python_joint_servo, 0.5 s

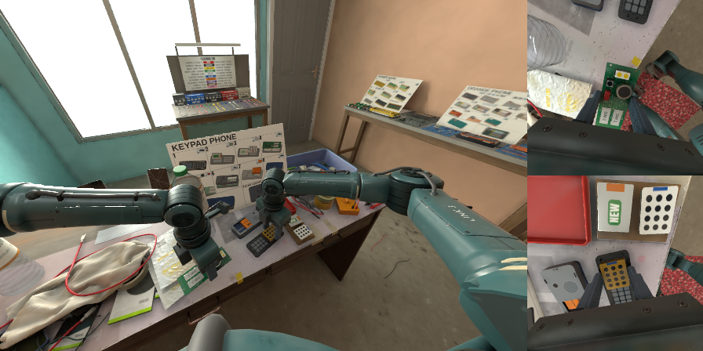R joints 74 34 -91 92 77 -80 -59, 474 -140 25, 0 1 -100, -88 -48 0, 45. L joints 94 27 -107 115 88 -75 26, 365 62 91, -1 0 -100, -88 -48 1, 49. Torso joints 327. Base. Head -14 36. Camera 114 -21 531, 78 -20 -59, -24 -97 0
right.servo_j([1.287, 0.595, -1.586, 1.608, 1.335, -1.402, -1.038])
right.gripper.move(0.045)
left.servo_j([1.649, 0.464, -1.865, 1.999, 1.539, -1.306, 0.455])
left.gripper.move(0.049)
torso.move(0.327)
base.move(0.000, 0.000, 0.000)
head.move(-0.246, 0.628)

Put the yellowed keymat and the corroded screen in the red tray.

right.servo_j([1.281, 0.593, -1.587, 1.604, 1.331, -1.397, -1.040])
right.gripper.move(0.048)
left.gripper.move(0.044)
